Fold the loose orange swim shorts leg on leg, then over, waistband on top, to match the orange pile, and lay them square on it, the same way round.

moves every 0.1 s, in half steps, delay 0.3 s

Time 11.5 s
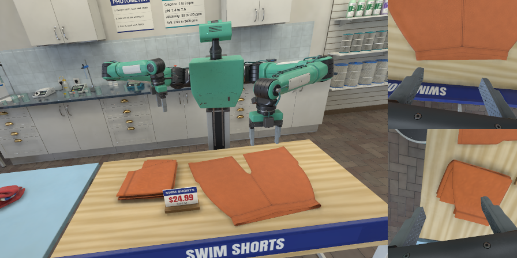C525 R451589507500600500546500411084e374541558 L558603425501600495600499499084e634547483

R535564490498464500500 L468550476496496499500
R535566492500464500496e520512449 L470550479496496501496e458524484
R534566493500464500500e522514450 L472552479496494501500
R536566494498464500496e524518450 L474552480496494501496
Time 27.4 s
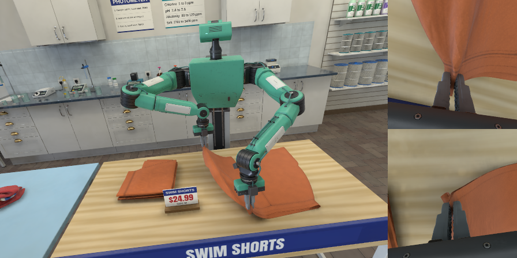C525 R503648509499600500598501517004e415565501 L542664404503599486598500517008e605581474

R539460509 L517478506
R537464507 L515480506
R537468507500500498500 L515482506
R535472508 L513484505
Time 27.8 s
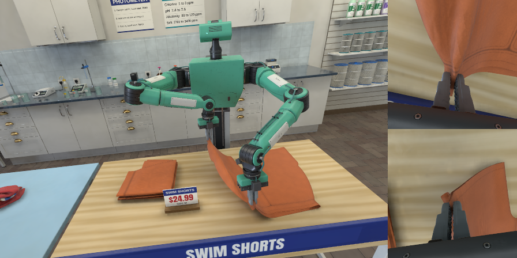C525 R510638510499600500598501517004e422559497 L546659405503599486598500517008e609577474

R531474507 L513484505
R529478507 L513484505
R525482508 L511488505
R515490506
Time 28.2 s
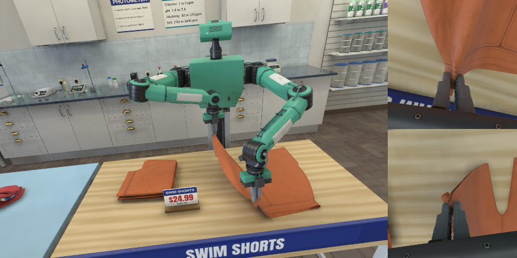C525 R518632511500600501598500517004e429556494 L549656406503599486598500517008e613575475

L502496502
hold
hold
hold
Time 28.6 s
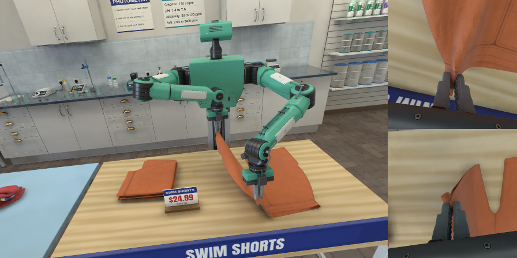C525 R522629512500600501598500517004e434554492 L551654406503599486598500517008e615574475

hold
L500500502
R497500503
hold
hold
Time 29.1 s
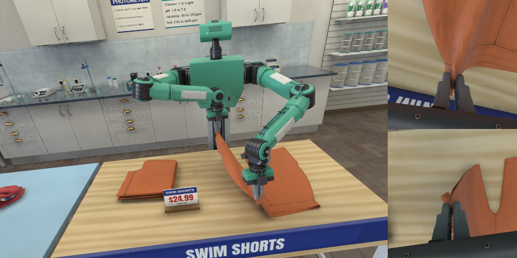C525 R522629512500600501598500517004e434555492 L551654406503599486598500517008e615574475

R500498502
hold
B498506498
B495516494
B492528489
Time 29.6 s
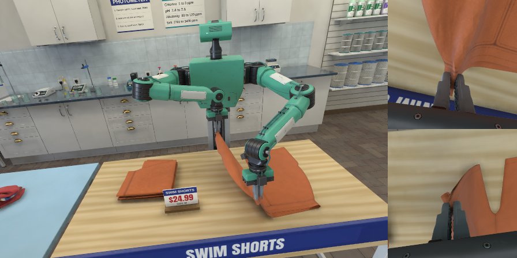C525 R522630512500600501598500517004e434555492 L551654406503599486598500517008e615574475

L507496504 B489538486
B485548483
B483555480
B482560477
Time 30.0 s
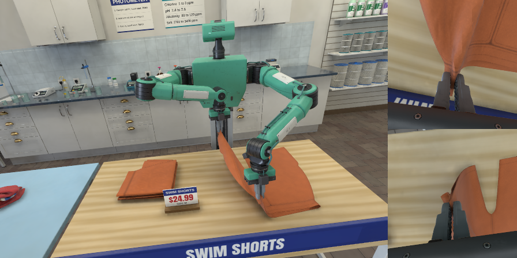C525 R526630513500600501599500516004e438555495 L553654407503599486599499516008e620574475

B482563476
B481565476
B482563477
B482560478
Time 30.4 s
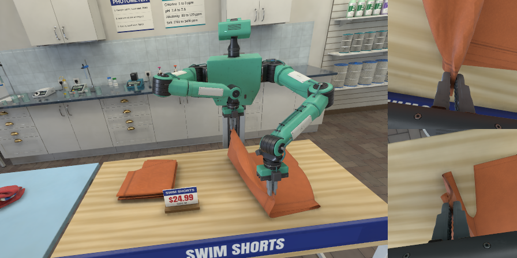C525 R547630518500600500600500509004e456555504 L567654411502599486600500509008e635574474

B484553480
B486546483
B489536487
B492526491
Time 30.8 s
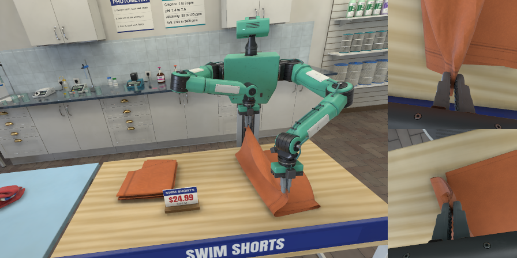C525 R570630521500600501600500503004e477555514 L582654413501599486600500502008e654574472

B496513495
hold
hold
hold
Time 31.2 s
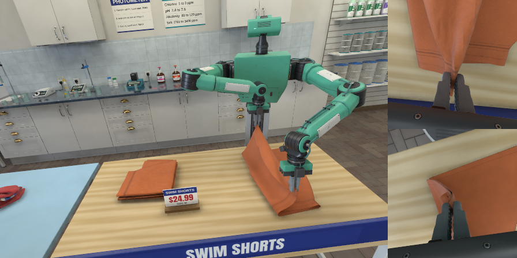C525 R581630523499600501600501499004e490555520 L590654414500599486600500499008e665574470

hold
hold
hold
hold
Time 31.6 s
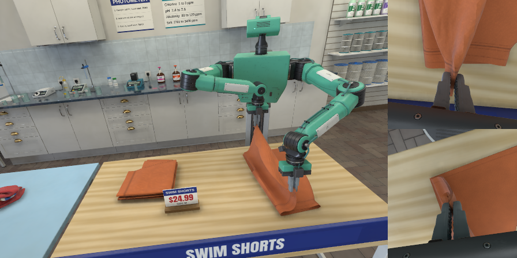C525 R580630523500600501600500499004e491555520 L589654414500599486600499499008e666574470

hold
hold
hold
hold
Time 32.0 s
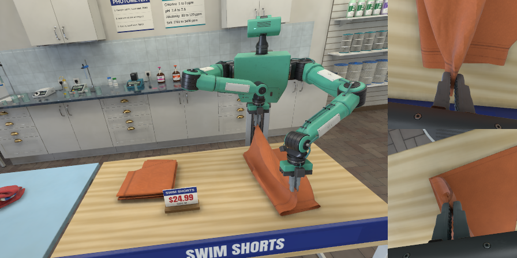C525 R581630523500600501600500499004e491555520 L590654414500599486600500499008e666574470

hold
R509502504500500502500 L503500503499500504500
R519508506499498504500 L507502504498498508500
R527512508499498506500 L514504503500496510500
R531514507498498508500 L514504501499496512500
R533516508500496508500 L514508503499498512500
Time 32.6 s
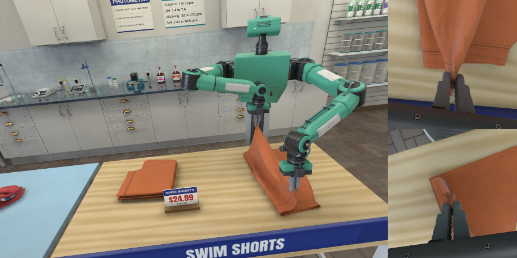C525 R581630523499600501600501499004e492555519 L590655414499599486600501499008e667574470

R533518510500496508500 L512510503499498514500
R533522510498496510500 L514510503499496514500
R535526508498496510500 L514510503498496516500
R537528510500496510500 L516512504498496516500
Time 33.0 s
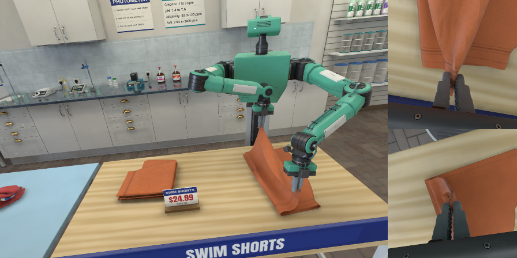C525 R588633524494600500600506501004e502556514 L592656414491598485600509501008e673576471

R537530510498496510500 L514514503498496518500
R535534510498496510500 L512514503498496518500
R535538510500496510500 L514514503498496518500
R533538508500496510500 L514516503498494518500
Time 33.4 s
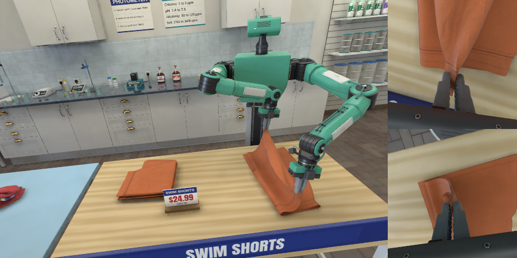C525 R595639525487599499599513504004e515559509 L595659414481597484598520504008e681579472

R531540509497494512500 L512516503498494518500
R529542509497494512500 L510516502498496518500
R527544508497496512500 L510516502498496518500
R523544507500496510500 L510518502498496518500e522520513
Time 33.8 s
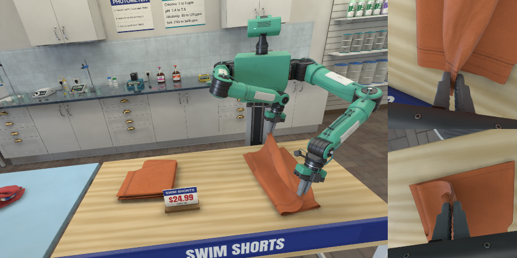C525 R603647527479598498598521507004e529563506 L598663414469593482594533507008e689584475

R521544507500496510500e540546503 L507518504498496518500
R519544506500496510500e529566507 L507516504498496516500
R515544506498496510500e524574510 L507516504498496516500
R513542507498496508500e520566511 L505516503498496516500
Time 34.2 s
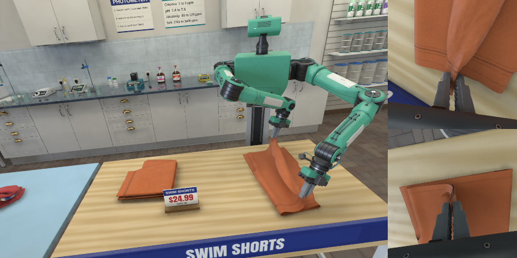C525 R609656528471596496595529510004e542569506 L601667414457588480589545509008e695588478

R511540507498496508500e522552511 L505516503499496514500
R507538504498496508500e520550513 L502512502499496512500
R505534503498496508500e513550513 L502512502499496512500
R503530505501496506500e511542513 L502510502497496512500
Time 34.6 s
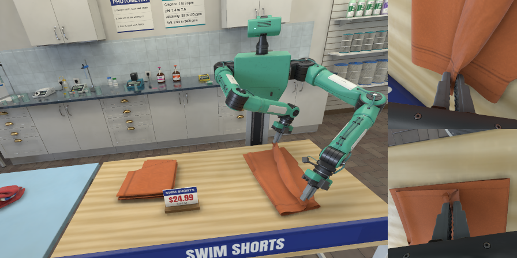C525 R613666529465593495593536513004e548583507 L603671415448582478583555511008e700593481

R503526503501498506500 L503508503498498508500
L502504502499498504500
R500504502
hold
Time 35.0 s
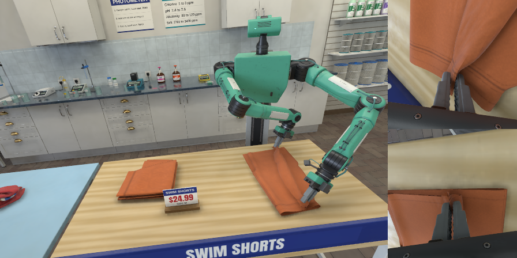C525 R614674529460591493590541515004e552593510 L603674415441577476577563513008e702597484

hold
R487488501499500496500 L491492502501500496500
R476476499499500494500 L485486501502500492500
R466466496502500492500 L480482499501500488500
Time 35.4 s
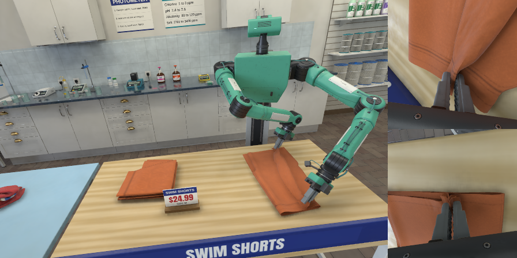C525 R615676529458591493589542515004e553594511 L604675415440576475576564513008e703598484

R460462497502500492500 L478480499501500486500
R456458496502500492500 L476476499502500484500
R454456496502500490500 L476476499502500482500
R450452493503500488500 L475476500502500482500
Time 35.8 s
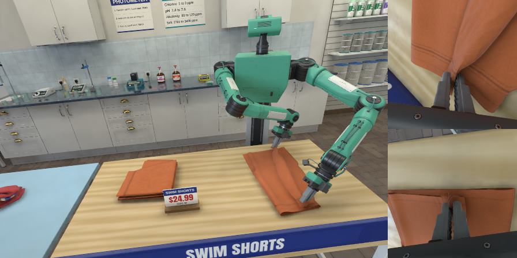C525 R611672528462592493591539515004e547591509 L602673414444579476579560514008e700595482

R446450494503500488500 L471474500504500481500
R444448493503500488500 L469472499504500481500
R444446493503500488500 L470472497503500478500
R442444493503500488500 L472472498503500478500
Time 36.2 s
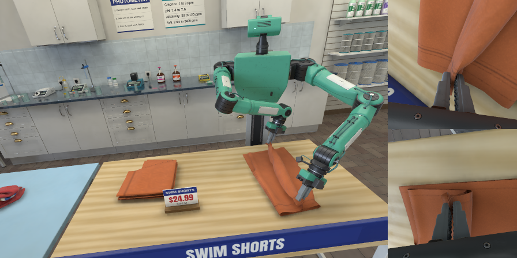C525 R601663527469595494594531516004e532584508 L597669414454586478585550515008e693590478

R442444493503500488500 L469470499503500478495e435468479
R442444493503500486500 L472472498503500480500
R442446493503500486500 L470470497503500480500
R444448493501500488500 L471472500503500480500
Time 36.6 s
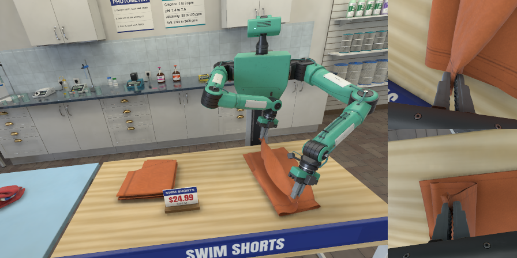C525 R589651525478597496596523516004e513576510 L590663413467592480592536516008e683585474

R448448494501500488500 L471472500503500480500
R450450495503500488500 L474476498503500480500
R452454495502500490500 L476476499503500480500
R456458496502500490500 L478476499504500482500
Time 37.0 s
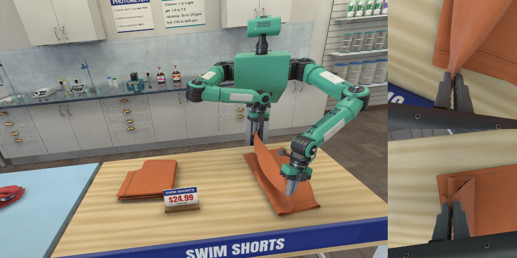C525 R577640522487599497598513517004e494568518 L584658412481597483596521516006e670579471

R460460495502500490500 L480480499504500484500
R466464494502500492500 L482482500501500488500
R472470498501500494500 L485484501500500490500
R485482501 L494490501
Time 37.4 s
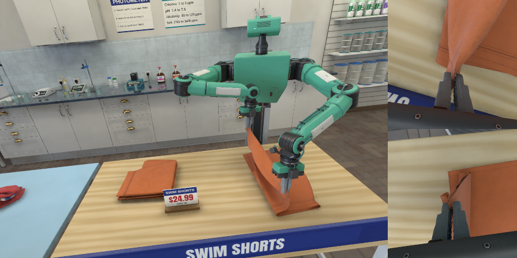C525 R567631521495600499598505517004e478563528 L579653411495599485598508517005e658576470

hold
R502498500500500500500 L504498501
hold
hold
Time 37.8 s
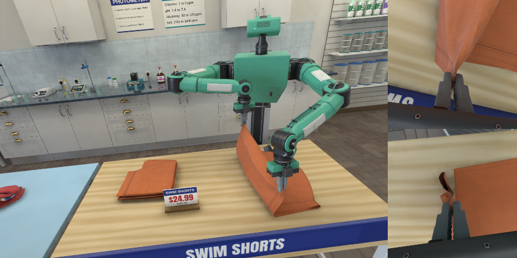C525 R561625520500600500599500517004e470560535 L575650411502599486599500517005e650574470

hold
hold
L504498501
hold
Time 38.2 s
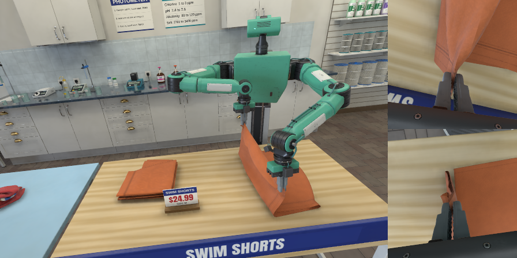C525 R561625520500600500599500517004e470560536 L576650411502599486599501517005e650574470

hold
L502498502500500498500
hold
hold
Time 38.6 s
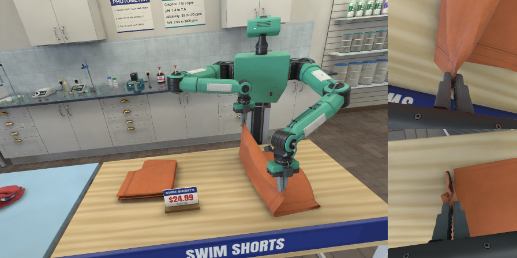C525 R561625520500600500599500517004e470560536 L576651411502599486599501517005e650574470

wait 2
R503500503
R513506505500500502500 L507500504499500504500
R523514507499500504500 L513504505498500508500
R531518507499500506500 L519508504498500510500
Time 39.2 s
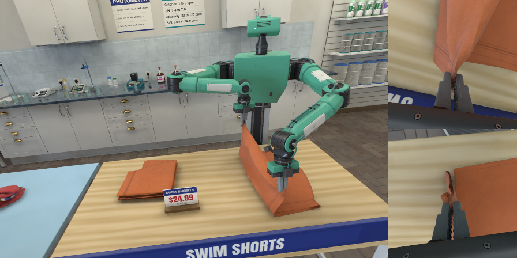C525 R561625520500600500599500517004e470560535 L576651411502599487599500517005e650574470

R535522508498500508500 L519508504497500512500
R537526508498500508500 L519510504497500512500
R539528509498500508500 L521510507497500514500
R541530509498500508500 L521512507497500514500
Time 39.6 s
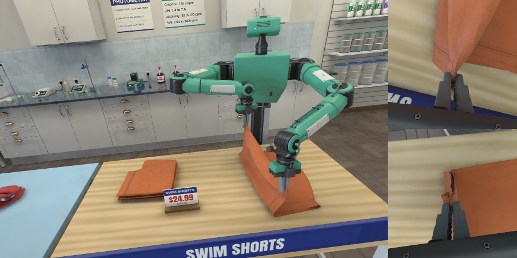C525 R565628521497600499599503517004e475562531 L578652411498599486599504517005e655575470

R545532510498500510500 L523514505498500516500e544512504
R545536510498500510500 L523516507498500516500
R545538510498500510500 L523514505496500518500
R545540510498500510500 L521516505496500518500
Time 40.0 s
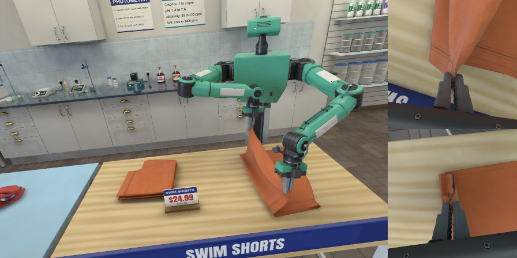C525 R573634522491600498598509517004e486565522 L582654412489598483598514516005e665577470

R544542512498500510500 L521518507498500518500
R542542512497500512500 L521518507498500518500
R541544509497500512500 L521520505496500519500
R541544509498500510500 L519520506496500519500
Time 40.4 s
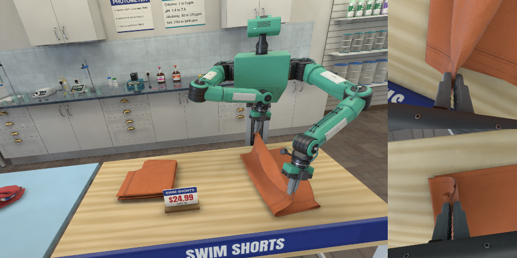C525 R582642524484599497597517517004e501570514 L587658413477596482595526516005e676580471

R541544509498500510500 L519520506496500518500
R537544510497500512500 L517518506496500518500
R535544510498500510500 L517520506498500518500
R533544510498500510500 L515518506498500516500
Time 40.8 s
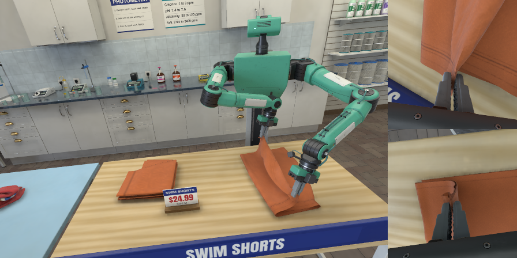C525 R591652525476597496596525516004e517576509 L592663413464591480591539515005e686585474

R531542509498500510500 L513520505496500516500
R529540509498500510500 L511520505496500516500
R527538508498500508500 L511516505496500516500e516520512
R525536508499498506500 L511516505497498514500
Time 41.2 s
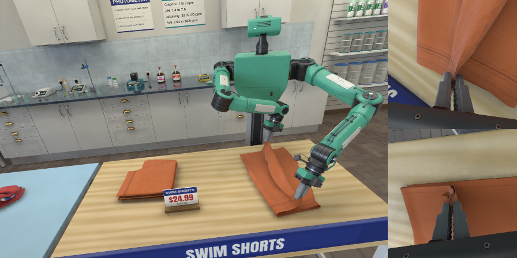C525 R599662527468595495593532516004e531582508 L595668414453586478585550515005e693590478

R521534507499498506500 L509514504497498512500
R517530506499500506500 L507514504498500510500
R516524504499500506500 L506510501498500508500
R509514504 L503504503499500506500
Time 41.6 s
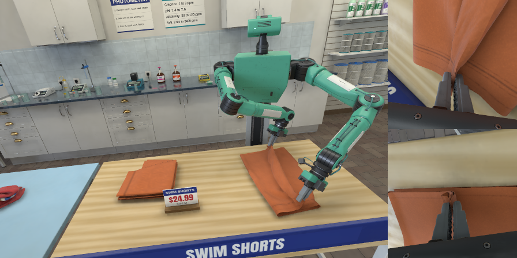C525 R605670528462592493591538516004e542588508 L598672414444580476579559514005e698594481

hold
hold
hold
R500498502
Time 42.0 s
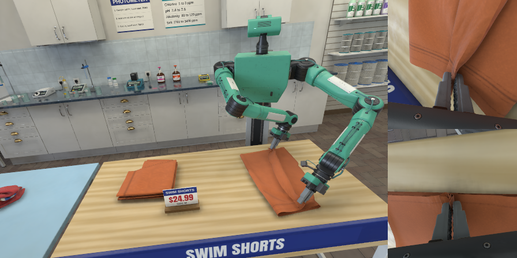C525 R609676529458591493589542516004e548591510 L600675415440576475576564513005e700598483

hold
L497498503
L495498503
hold
hold
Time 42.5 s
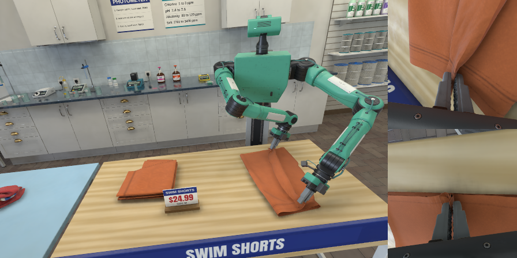C525 R609676529459591493589542516004e548591510 L600675415440576475576564513005e700598483

hold
R502498502 L503496503
R505498503 L507498504
R509500504 L511498505
R511500505 L513498505
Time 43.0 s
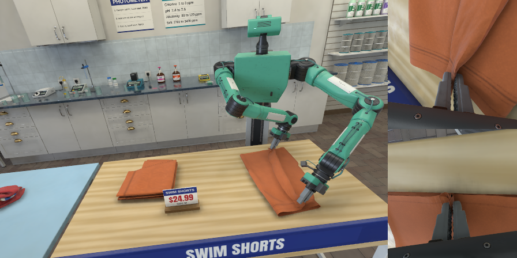C525 R609676529459591493589542516004e548591510 L599675415440576475576564513005e700598483

R511500505 L513496505
R511498507 L513498505
R509498506 L511498505
R507500504 L509498504
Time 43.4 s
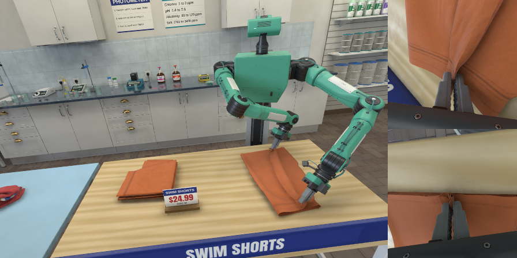C525 R610676529459591493589542516004e550592510 L601675415440576475575564513005e701598484

hold
hold
hold
R498498502500500500511 L500496502500500500510
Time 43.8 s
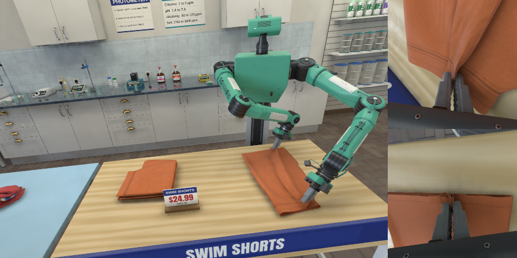C525 R613676529459591493589542516004e552592510 L604675416440576475575564513006e704598485

R496496501 L496494501
R491494502500502500519 L492492500500500500517
R487494501 L489490502
R488494499498500500510 L489490502500500500510
